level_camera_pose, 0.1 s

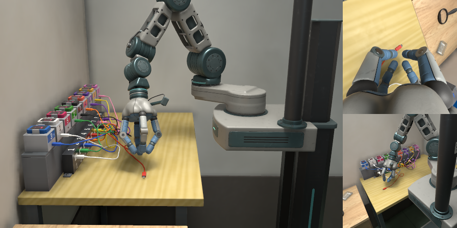R -95 405 1044, 6 86 -51, -96 -8 -26, 24, tips 0 -22 158, 21 0 158, 0 21 158, -21 0 158. Base. Camera 479, 0 27 96, 100 0 0
R476601511506586449404492474024t500500500i500500500m500500500r500500500 B500500500

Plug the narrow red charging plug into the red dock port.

R476605507507579440404489475024
